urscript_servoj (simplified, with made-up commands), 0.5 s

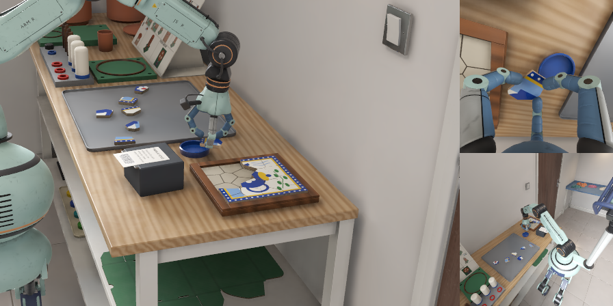R joints 108 51 76 16 66 -102, -187 -556 51, 10 12 -99, 97 -25 7, 39, tips 0 -33 134, 17 10 129, -26 17 133. Torso joints 144. Base. Camera -1803 6 813, 85 -33 -42, -34 -94 4
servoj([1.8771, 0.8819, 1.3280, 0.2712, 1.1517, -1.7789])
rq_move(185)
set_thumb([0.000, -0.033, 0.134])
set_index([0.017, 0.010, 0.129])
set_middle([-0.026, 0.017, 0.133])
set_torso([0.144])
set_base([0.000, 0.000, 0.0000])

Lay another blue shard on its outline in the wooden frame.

servoj([2.0759, 1.0532, 1.0714, 0.1511, 1.3004, -2.2426])
rq_move(212)
set_thumb([0.000, -0.027, 0.131])
set_index([0.017, 0.010, 0.130])
set_middle([-0.021, 0.009, 0.129])
set_base([0.000, 0.000, -0.0001])
